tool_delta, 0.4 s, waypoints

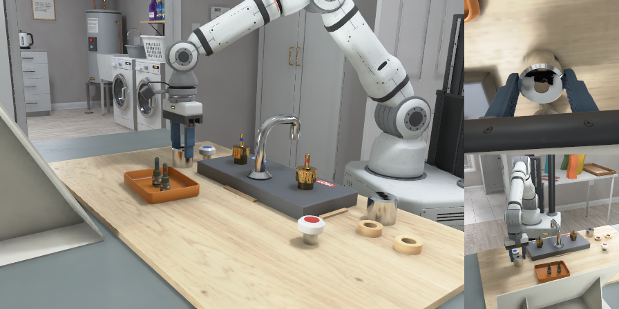R -113 266 1035, 1 100 0, -59 1 81, 51. Camera 1117, 1 26 97, 100 -3 0

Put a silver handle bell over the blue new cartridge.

R497496481500500500490
